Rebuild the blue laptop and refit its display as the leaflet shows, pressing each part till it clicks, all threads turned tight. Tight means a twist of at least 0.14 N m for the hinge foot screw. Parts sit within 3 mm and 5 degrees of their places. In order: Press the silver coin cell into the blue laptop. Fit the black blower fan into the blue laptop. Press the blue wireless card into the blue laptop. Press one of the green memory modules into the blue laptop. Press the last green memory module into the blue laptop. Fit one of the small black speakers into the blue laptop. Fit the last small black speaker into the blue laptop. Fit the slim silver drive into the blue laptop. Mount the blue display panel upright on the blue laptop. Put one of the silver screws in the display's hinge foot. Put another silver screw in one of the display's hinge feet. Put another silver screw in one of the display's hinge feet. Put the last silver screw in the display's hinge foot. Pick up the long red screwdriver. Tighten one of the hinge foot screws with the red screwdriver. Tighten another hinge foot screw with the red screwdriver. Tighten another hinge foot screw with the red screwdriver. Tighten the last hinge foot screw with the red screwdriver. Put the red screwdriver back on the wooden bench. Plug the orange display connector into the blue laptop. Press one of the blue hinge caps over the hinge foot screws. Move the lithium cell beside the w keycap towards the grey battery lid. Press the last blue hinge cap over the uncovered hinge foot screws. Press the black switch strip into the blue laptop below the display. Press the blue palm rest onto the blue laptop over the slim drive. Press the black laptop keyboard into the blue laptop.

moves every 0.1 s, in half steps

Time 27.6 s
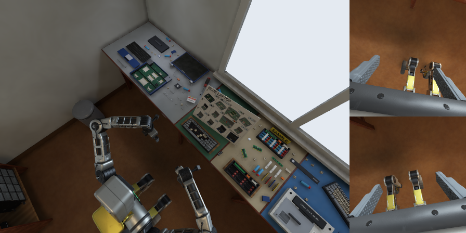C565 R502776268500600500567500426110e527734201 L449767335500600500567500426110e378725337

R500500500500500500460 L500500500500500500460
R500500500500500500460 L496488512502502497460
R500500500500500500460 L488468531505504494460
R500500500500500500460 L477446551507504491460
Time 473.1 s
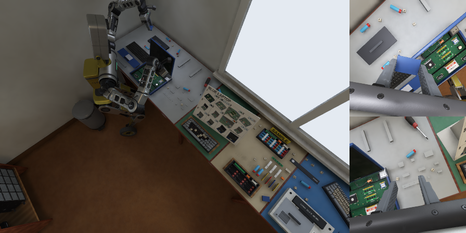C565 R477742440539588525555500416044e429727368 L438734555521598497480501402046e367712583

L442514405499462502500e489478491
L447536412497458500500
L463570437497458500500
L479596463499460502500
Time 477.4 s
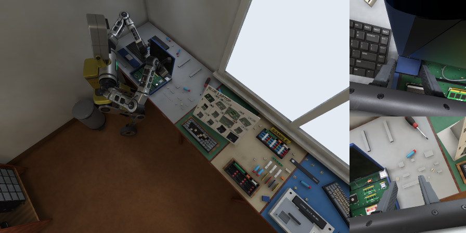C565 R477741440539588525555500416044e429727368 L425810535515598513567500425053e381734587

hold
hold
L500498500
L500484500
L500462500500500500477
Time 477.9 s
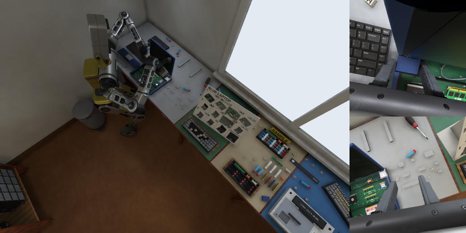C565 R477742440539588525555500416044e429727368 L425807535515598514567500425047e381734587

L500434500498498499500
L500412500498496499500e476466501
L501396498497496498500
L501386498496494499500
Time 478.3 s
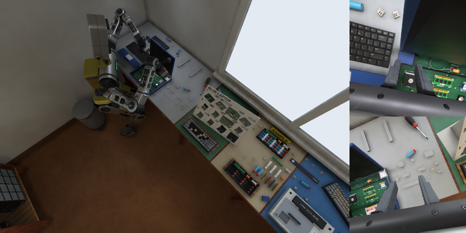C565 R477742440539588525554500416044e429727368 L425791535516598512568498427030e376728587

L500382500496492499500
L503380500494492498500
L501380498494492498500e486458489
L503382500494492498500e491456485
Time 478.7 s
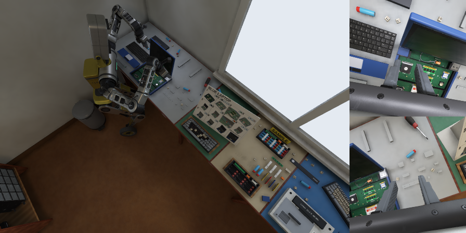C565 R477742440539588525555500416044e429727368 L425765535517598509572494431030e372721586

L506382502496494499500e495456483
L513386510494492498500
L533402529495492496500
L557424551495490496500
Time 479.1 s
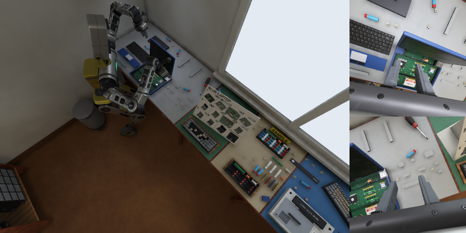C565 R477741440539588525555500416044e429727368 L430739539519598505576489436030e372713583

L576454568494490498500
L587482577494492498500
L590500580495492496500e526504493
L593512576497492495500e529504490
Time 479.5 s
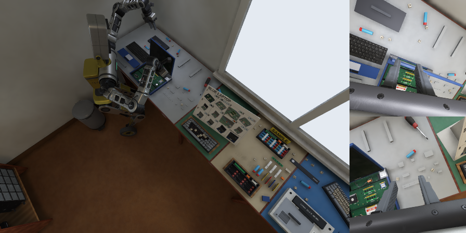C565 R477742440539588525555500416044e429727368 L445735553519598502579485441030e377713581

L590536564497492495500e536512490
L587566549497492495500e538522494
L580588531497492495500e535530497
L570600518497492495500e531534499
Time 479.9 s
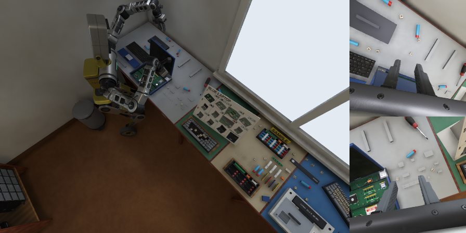C565 R477742440539588525554500416044e429727368 L465749564523597499582481447030e385716579

L565606511495492496500
L565606508495492496500
L563606507497494495500
L563606507497494495500
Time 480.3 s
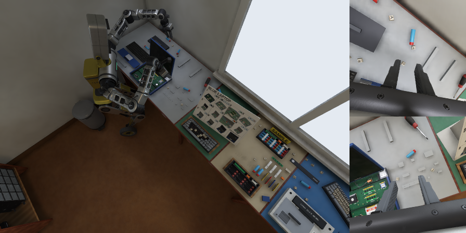C565 R477742440539588525555500416044e429727368 L477768566525597498584477451030e393725578

L563606507495492493500e545542482
L563606507495492493500e544542477
L561604507497494495500e547548471
L556602507497494495500e549554467
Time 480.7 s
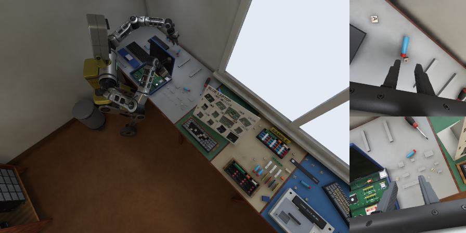C565 R477742440539588525555500416044e429727368 L492792568528596496586473457030e402734573

L539588503e537546473
L520572501498498499500
L507542501
hold
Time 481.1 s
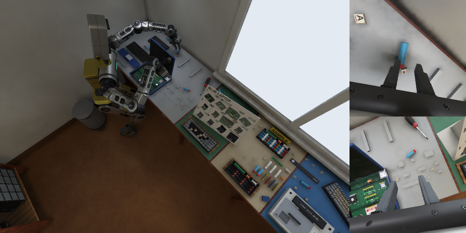C565 R477742440539588525555500416044e429727368 L496804568529595495587471459030e408742569

hold
hold
L493522502501498498497
L489540504501496498500
L493546505
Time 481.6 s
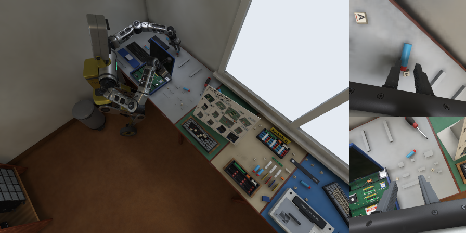C565 R477742440539588525555500416044e429727368 L495807568530595496587471460027e407744570

L504540501
L508530499
L506522499
hold
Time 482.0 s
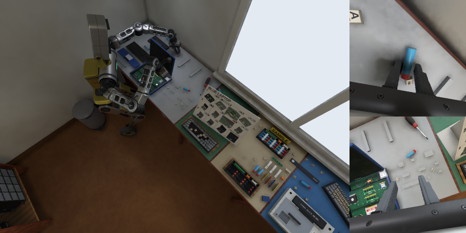C565 R477742440539588525555500416044e429727368 L495815569530595496587471460027e408748568

hold
L500504500500500500497
hold
L501502498500500500497
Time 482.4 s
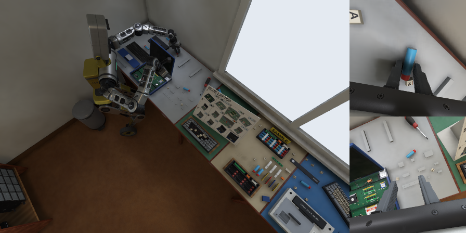C565 R477742440539588525555500416044e429727368 L495815569530595496587471460024e408748568

hold
L501502498500500500497
hold
L500502500500500500497
